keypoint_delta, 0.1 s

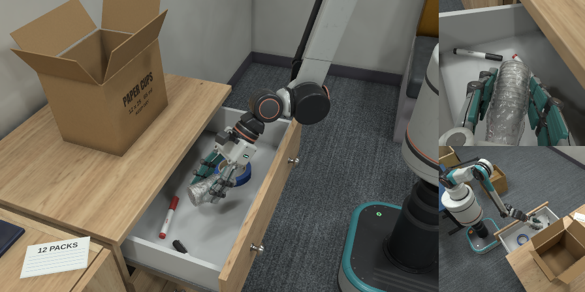R -64 727 689, -60 72 -36, -53 -1 85, 55. Camera 1538, -3 65 76, 100 4 0

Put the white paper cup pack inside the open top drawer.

R487542483501501502505502494
